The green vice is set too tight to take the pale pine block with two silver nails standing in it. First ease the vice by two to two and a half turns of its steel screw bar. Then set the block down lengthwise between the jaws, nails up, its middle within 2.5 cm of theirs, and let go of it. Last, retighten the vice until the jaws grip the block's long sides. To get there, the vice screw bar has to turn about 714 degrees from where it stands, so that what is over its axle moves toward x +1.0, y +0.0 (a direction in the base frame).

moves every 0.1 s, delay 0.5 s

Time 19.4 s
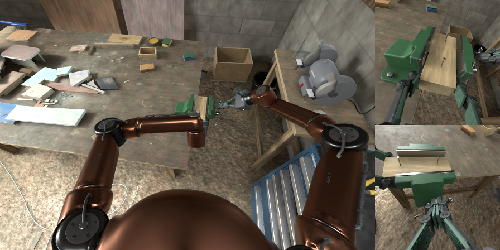C558 R546688403439572534515469594000e613610302 L513692383511561579599500485069e418643332

hold
hold
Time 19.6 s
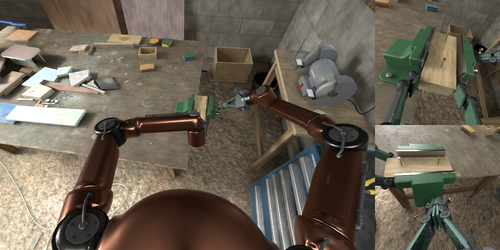C558 R546688403439572534515469594000e613610302 L513692384511561578599500485069e418643332

hold
hold
L499498498500500500511
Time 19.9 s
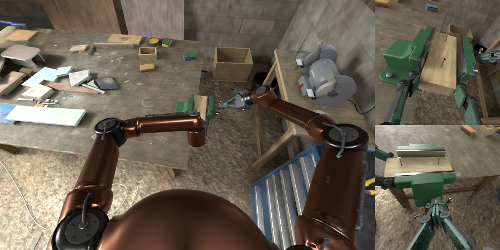C558 R546688403439572534515469594000e613610302 L513692384511561578599500485070e418643332

L498494488
L496489477500500500528
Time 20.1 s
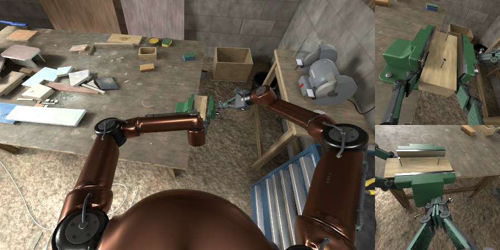C558 R546688403439572534515469594000e613610302 L513693384511562578599500486083e418643332

L491483465
L483478461500500500517e487487502
L469477469e473480500
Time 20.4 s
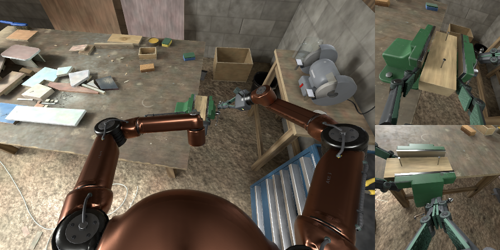C558 R546688403439572534515469594000e613610302 L513693384511562578599500485085e418643332

L455478482e459476495
L446481493e449477488
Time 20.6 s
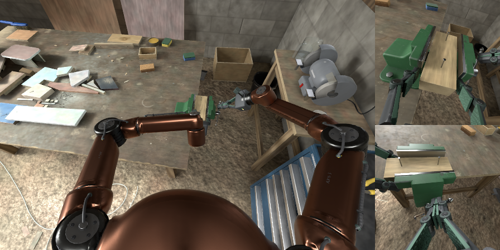C558 R546688403439572534515469594000e613610302 L512692383511562578599500486090e418643332

L445482497e446478484
L451485498e452479483
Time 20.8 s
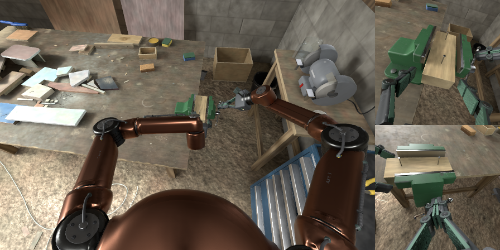C558 R546688403439572534515469594000e613610302 L511689377512562578599500485106e416643332

L460487499
L476492499
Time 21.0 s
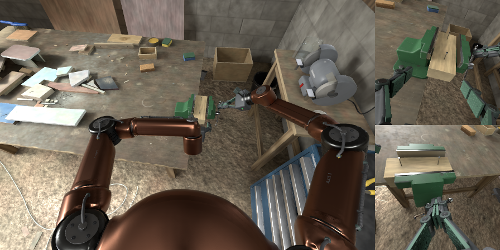C558 R546687402439572534515469594000e613610302 L507685371512562578599500485115e413639332

L488496499
hold
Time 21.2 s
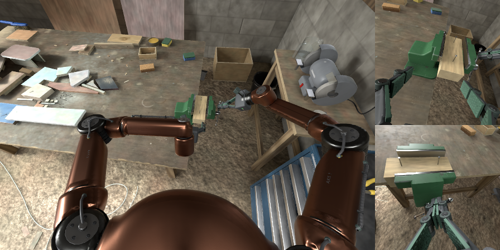C558 R546688402439572534515469594000e613610302 L498682369512562578599500485115e404635330

L500500500
hold
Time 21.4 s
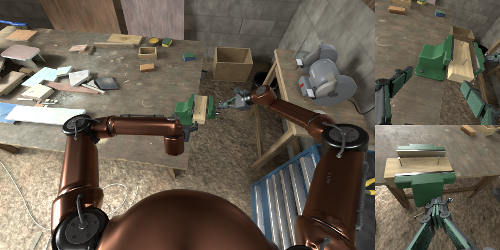C558 R546687402439572534515469594000e613610302 L489679369512562578599500485115e394631327

hold
hold
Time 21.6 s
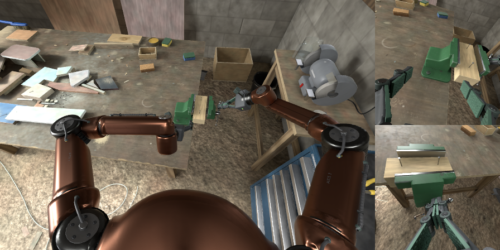C558 R546687402439572534515469594000e613610302 L483677369512562578599500485115e389629325

R498499488
R496501475
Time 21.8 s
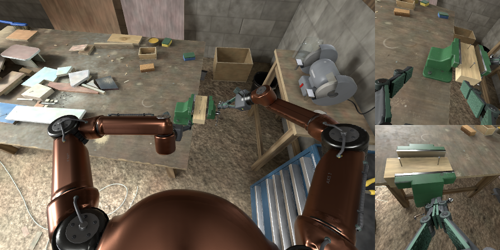C558 R546687402439572534515469594000e613610302 L483677368512562578599500485115e388628324

R494508461
R494519456
R494534461
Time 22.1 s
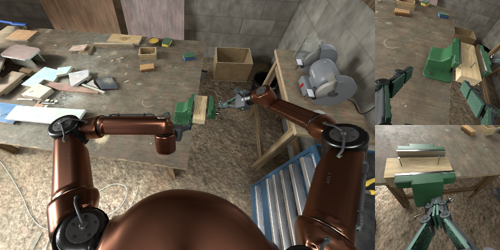C558 R546687402439572534515469594000e613610302 L483677368511562578599500485115e388629325

R496545471
R498549487
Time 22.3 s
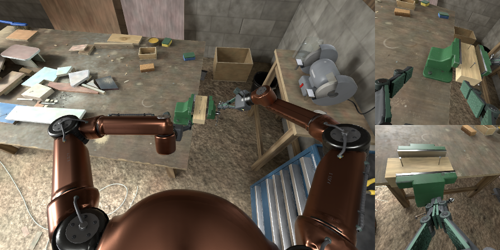C558 R546688400439572534515469594000e614610301 L483677368511562578599500485115e388629324

R500548501e492535505
R501542515
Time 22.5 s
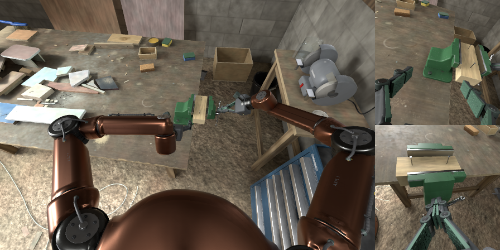C558 R545689394439572534515468594000e617608298 L483677369512562578599500485115e388629325

R503535524
R505526534
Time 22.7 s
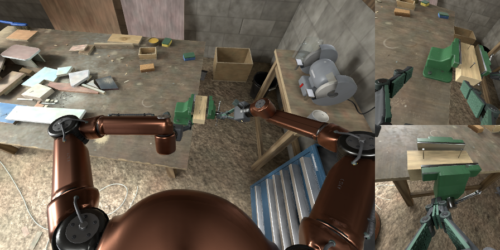C558 R544695387439572534515468594000e621609295 L483677369512562578599500485115e388629325

R505521543
R505506550
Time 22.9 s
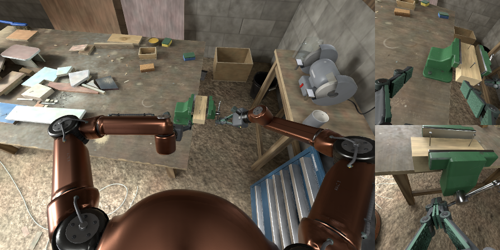C558 R543704385439572534515468594000e622615294 L483677368512562578599500485115e388629325

R505490553
R505470549
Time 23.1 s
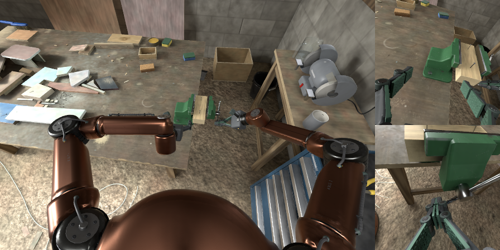C558 R544711388439572533515469594000e620621296 L483677369511562578599500485115e388629325

R504456541
R501444525
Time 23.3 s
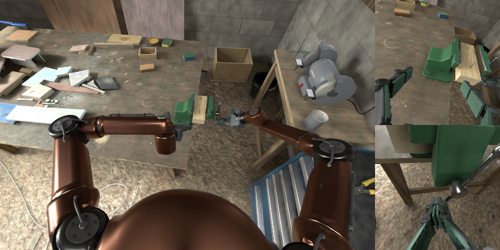C558 R545716394439572533515469594000e616627298 L483677369511562578599500485115e388629325

R497440506e512455502
R494442486
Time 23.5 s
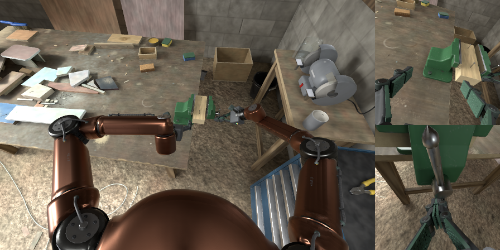C558 R546717401438572532514469594000e609632302 L483677369511562578599500485115e388629325

R491449470
R488461455
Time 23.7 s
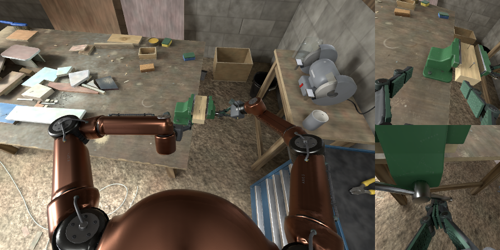C558 R547713409439572532514469594000e602634306 L483677369511562578599500485115e388629325

R486476446
R486498443
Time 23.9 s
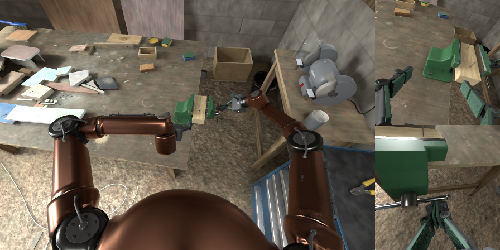C558 R548704413439572533514469594000e599630308 L483677368511562578599500485115e388629324

R488518447
R490537456e516512486
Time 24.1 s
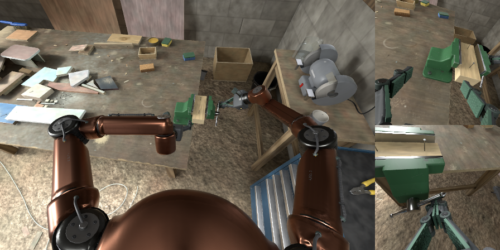C558 R547696410440573534515468594000e603622307 L482677368511562578599500485115e388629324

R491549467
R494557485
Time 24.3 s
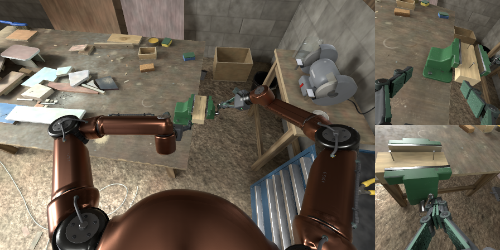C558 R546690403440572535515468593000e611614303 L482677368511562578599500485115e388629324

R496557505
R499551524
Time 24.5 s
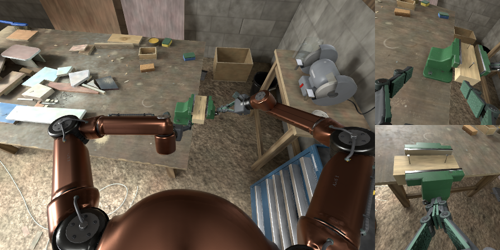C558 R545689395440572536516467593000e617609298 L483677369512562578599500485115e388629325

R501542538
R504522550
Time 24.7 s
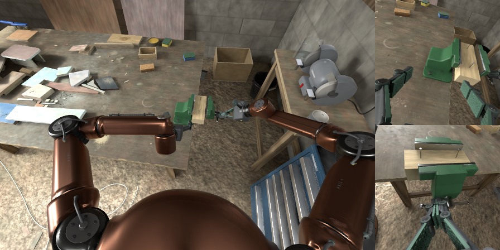C558 R543695388440572536516467593000e621610295 L483677369512562578599500485115e388629325

R505503555
R506483553
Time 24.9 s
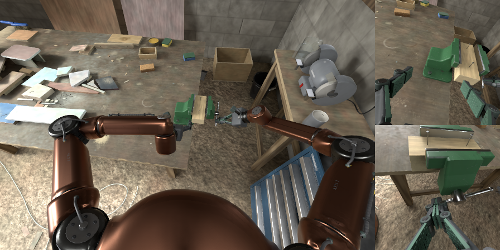C558 R543704387440571535516467593000e621616295 L483677369512562578599500485115e388629325

R504466546e463493524
R503451534e481476517
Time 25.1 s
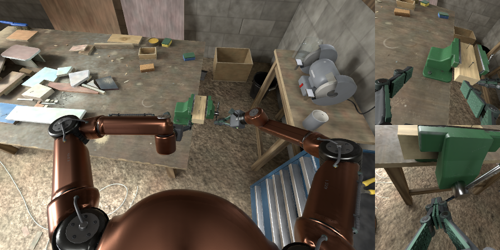C558 R543713391439572534515468594000e618624297 L483677369511562578599500485115e388629325

R500442518
R497442500
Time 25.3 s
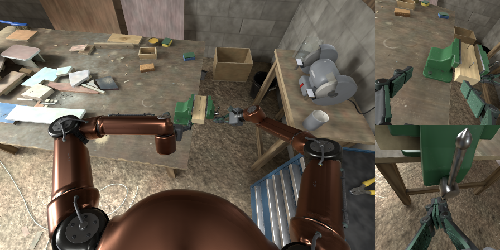C558 R544717399438572533514469594000e611631300 L483677369511562578599500485115e388629325

R494447485
R492458478
